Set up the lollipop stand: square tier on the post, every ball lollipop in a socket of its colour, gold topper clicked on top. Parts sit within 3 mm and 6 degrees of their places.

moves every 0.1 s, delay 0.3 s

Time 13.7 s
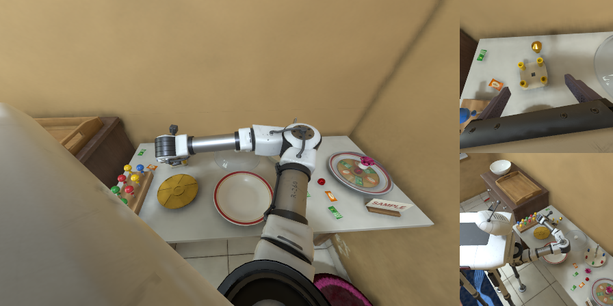C543 R445616367482577562596500528110e545563324 E534544

R496505503
R492510506
R491512507
R492510506500501500500
R495506503
hold
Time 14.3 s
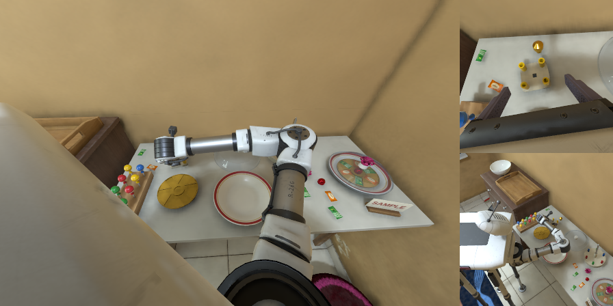C543 R443619369482577562596500528110e543565325 E534544

hold
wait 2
R498508506500500500488
R496516512
R495522516
R495521517
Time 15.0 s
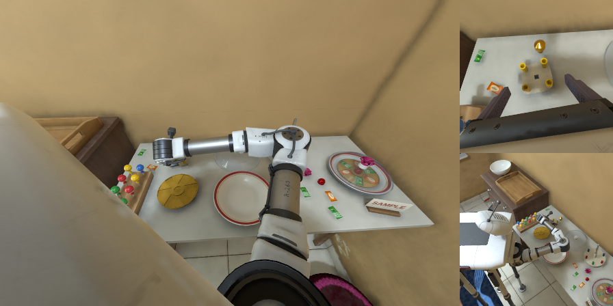C543 R442621370482577562596500528110e541566326 E534544

R496519515
R496515512
R498509506
hold
hold
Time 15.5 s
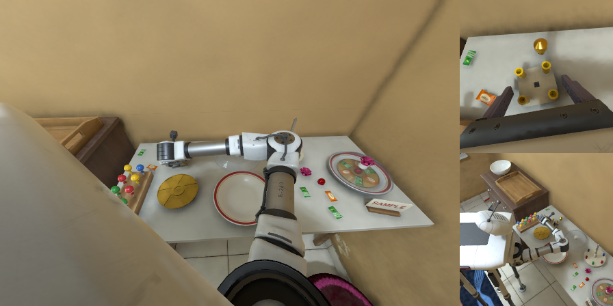C543 R440630377482577562596500528098e538572327 E534544

R500499500500500500460
R500500500500500500460
R500500501500500500460
hold
R500500500500500500460
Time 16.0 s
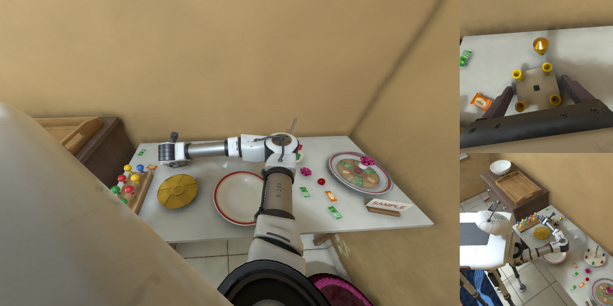C543 R439632379482577562596500528097e537573328 E534544

R500500500500500500490
R500500500500500500490
R500500500500500500490
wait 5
R500489500
R501478500
R506470501500501500500
R514470501
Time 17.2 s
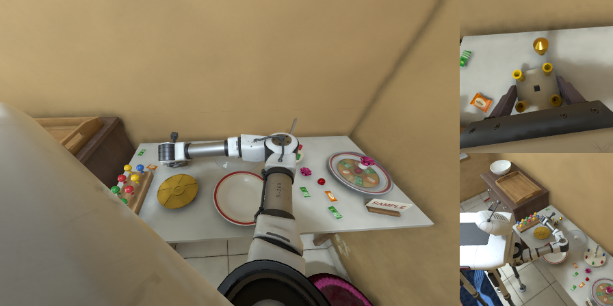C543 R439632379482577562596500528079e537573328 E534544

R528469503500502500500
R542469504500503500500
R551471504500504500500
R553474504500504500500e542482475
R554475505500503500500e539484473
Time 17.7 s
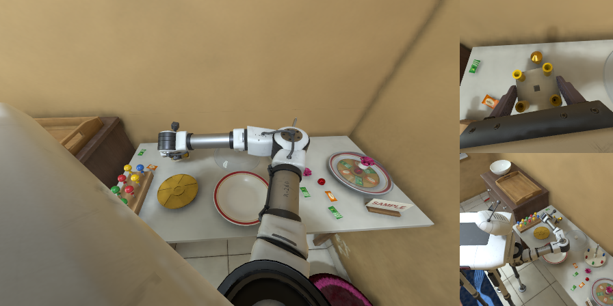C543 R447618379483577562597500526079e547565323 E534544

R554476505500503499500
R554476505500503499500
R554476505500503500500
R554476505500503500500
R554476505500503500500
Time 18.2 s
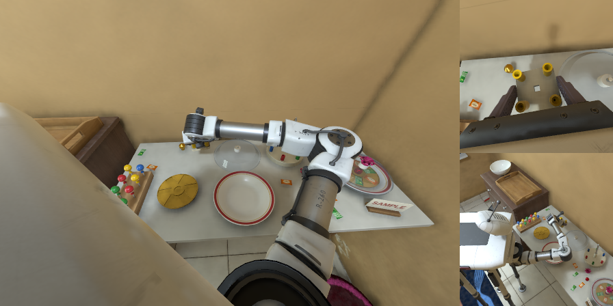C543 R471606381487577563598500521079e563559312 E534544

R554476505500503500500
R555476505500504500500
R555476505500504500500
R554476505500503500500
R553476505500503500500
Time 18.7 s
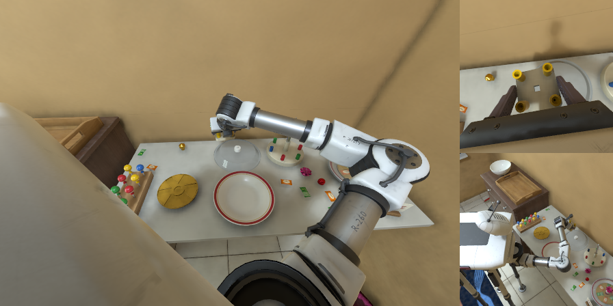C543 R498593383490576564599500516079e579555296 E534544

R553476505500503500500
R552477505500503500500
R549478504500503500500
R539483503500503500500
R527488502
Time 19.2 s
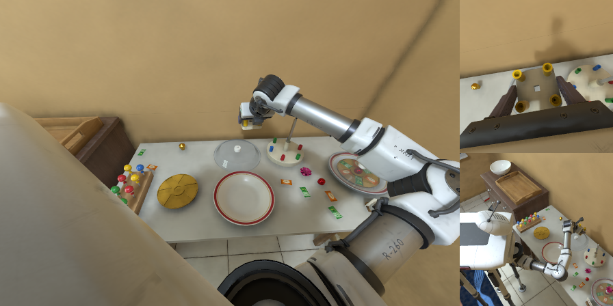C543 R528580385494576564600500510079e589554279 E534544

R513494502
R505497501
hold
hold
hold
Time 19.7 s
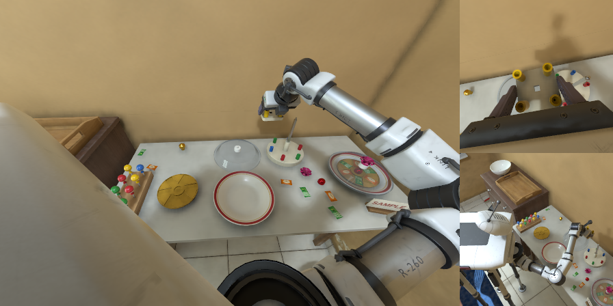C543 R543574386495576564600500507079e591554275 E534544

R511501501
R523503503
R537504505500501500500
R543504505
R547504505
R546505505
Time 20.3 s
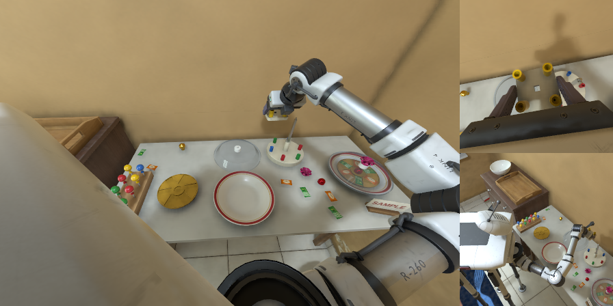C543 R549574387495576564600500507079e592555273 E534544

R537507505
R526507504
R513505502500501499500
hold
hold
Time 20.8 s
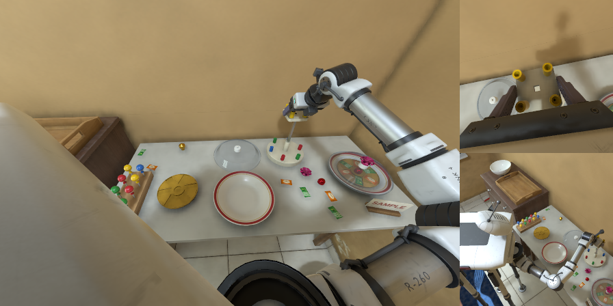C543 R570577389496576564600500506079e594560269 E534544

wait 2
R499501500
R498502501499499501500
R498504501
R499504501
R500505500
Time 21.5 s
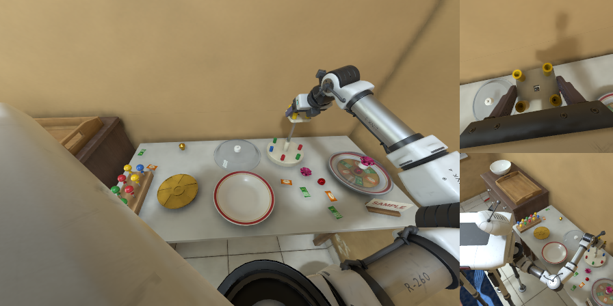C543 R572578389497577564600499505079e595561269 E534544

R500505500
R500505500
R500505500
R500505499
R500505499
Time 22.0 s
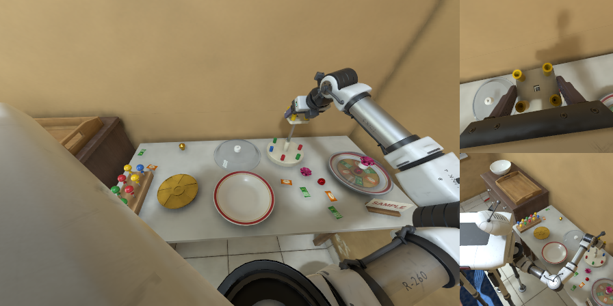C543 R571580390496577564600500506079e595562269 E534544

R500504500
hold
hold
hold
R499510500
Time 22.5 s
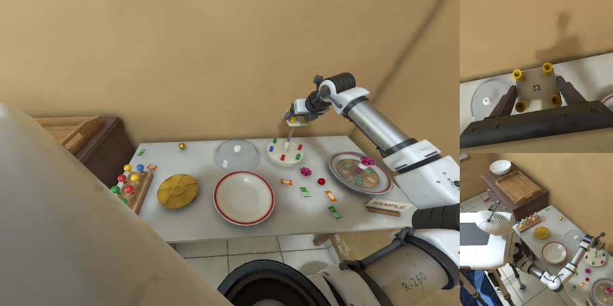C543 R571583390496577564600500506079e595563269 E534544

R499522500
R500533500
R500537500
R500539500
R500539500501500500500
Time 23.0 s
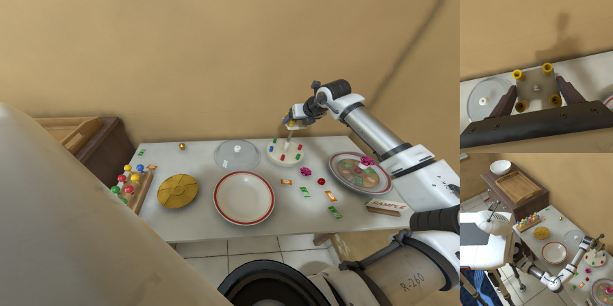C543 R571590390496577564600500506079e596567268 E534544

R500533500
R499526499
R499514500
hold
hold
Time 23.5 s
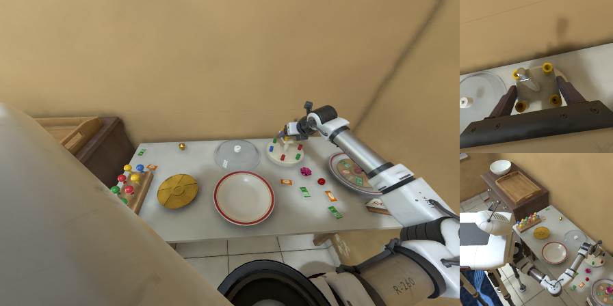C543 R571607390496576564600500506079e597575266 E534544

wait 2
R500502499
R500504499
R500506499
R500505499
hold
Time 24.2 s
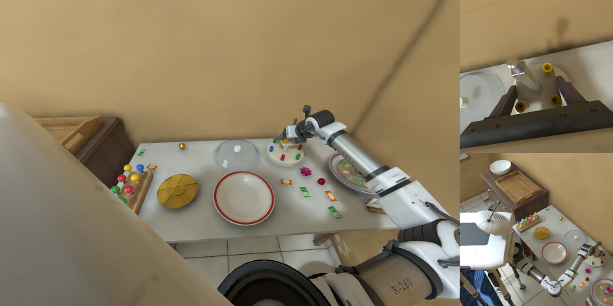C543 R571610390496576564600500506079e597577266 E534544

hold
R500502499499500500521
hold
hold
hold
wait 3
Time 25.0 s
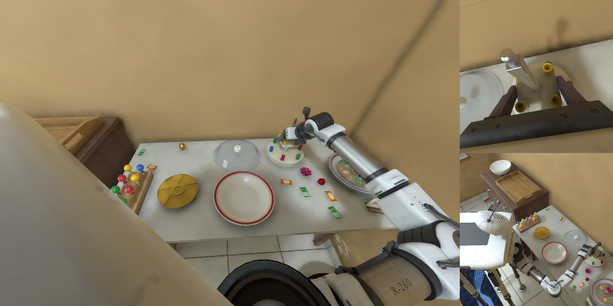C543 R571611390496576564600500506079e597578266 E534544

hold
R501490494
R502479486501500500500
R503468476
R501463469500499500460
R493465467500496500460
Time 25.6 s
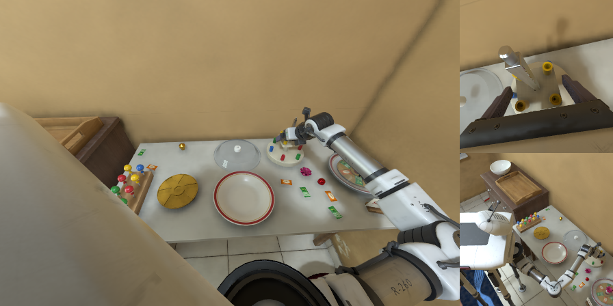C543 R571610389496577564600500506100e597577265 E534544

R482471468500493500460e503493479
R466481471499489501460
R453490473499486501460
R444497476500484500470
R442502478500483500500
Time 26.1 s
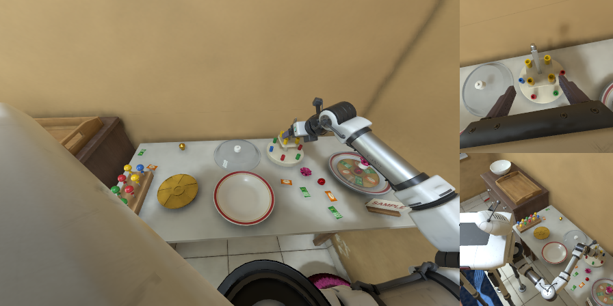C543 R569594375493576565599500511080e599571253 E534544

R441504480500482500500
R441505481499483501500
R441505481500483500500
R441505481500483500500
R441505481500482500500
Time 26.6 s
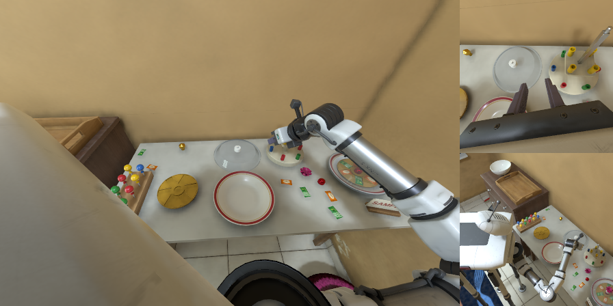C543 R542592363476576560593500537036e599572252 E534544

R442505480499483501500
R442505480500483501500
R442505480500483500500
R442505480500483500500
R442505480500483500500
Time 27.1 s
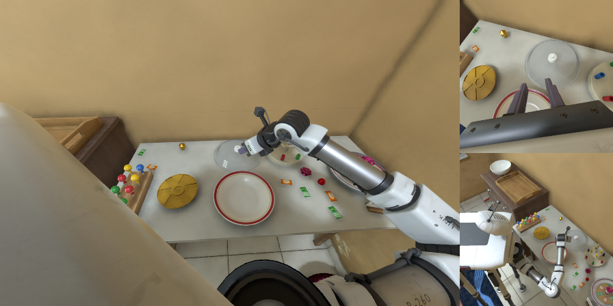C543 R510595352458576549576500564036e597573265 E534544

R442504480500483500500
R443504480500483500500
R443505479500483501500
R443505479500483501500
R443505479499483500500
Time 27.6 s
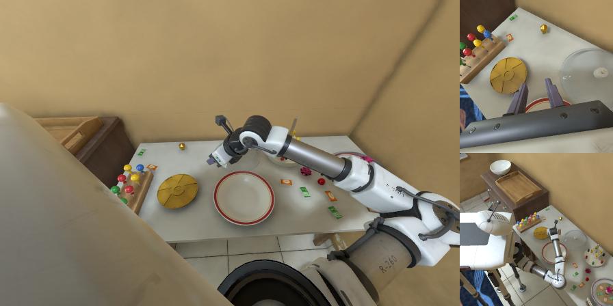C543 R480597343446577535554499584036e589571285 E534544

R443504480500483500500e462501545
R443504480500483500500
R444505480500483501500
R446505480500484500500
R450504481500485500500
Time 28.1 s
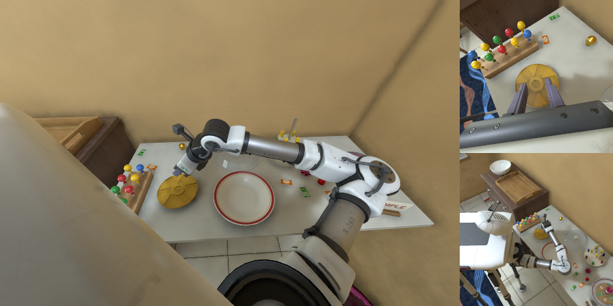C543 R454600334439577519530500595036e576570303 E534544

R460503485500488500500
R472502490500491501500
R486501495
hold
R500500499500500500500
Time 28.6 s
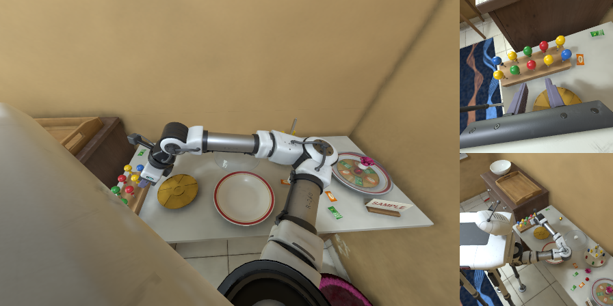C543 R428602325436577502504500600036e555571320 E534544

hold
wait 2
R495505501
R489511501
R481519501
R478522501
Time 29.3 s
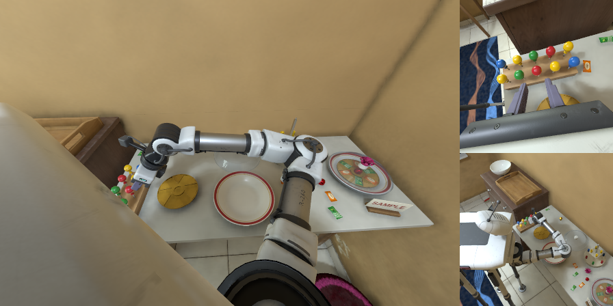C543 R424602323436576500500500600036e551571322 E534544

R478521502
R481518503
R486513503
R490509502
R495505501
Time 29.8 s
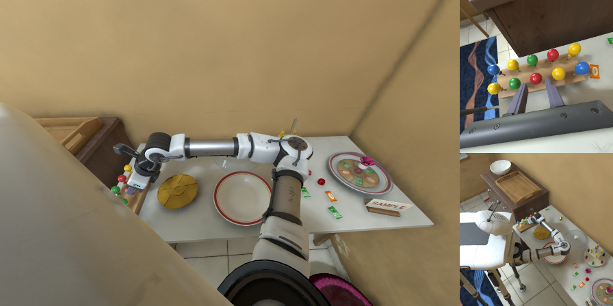C543 R416611324436577500500500600036e543574325 E534544

hold
hold
R500500500500500500485
hold
hold
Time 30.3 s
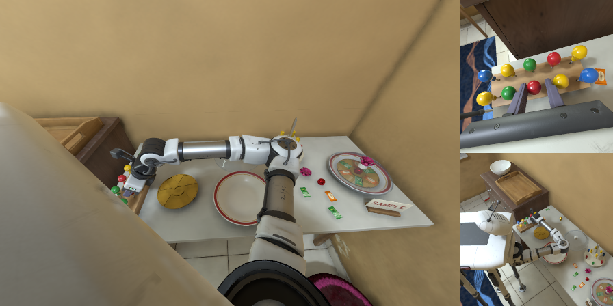C543 R411615325436576500500500600036e539576327 E534544

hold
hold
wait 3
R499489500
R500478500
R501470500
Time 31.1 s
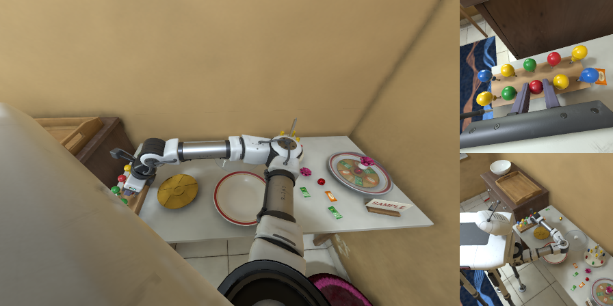C543 R411615325436576500500500600026e539576327 E534544

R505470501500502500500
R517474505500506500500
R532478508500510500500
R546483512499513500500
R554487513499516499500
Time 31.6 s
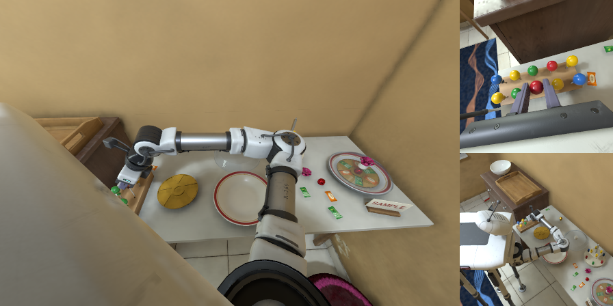C543 R413604325436577501502500600027e539571327 E534544

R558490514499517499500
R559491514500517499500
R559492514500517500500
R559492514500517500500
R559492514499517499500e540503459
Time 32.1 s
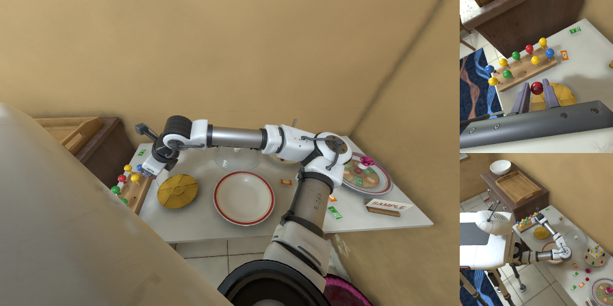C543 R437596331438577516527501596026e560565316 E534544

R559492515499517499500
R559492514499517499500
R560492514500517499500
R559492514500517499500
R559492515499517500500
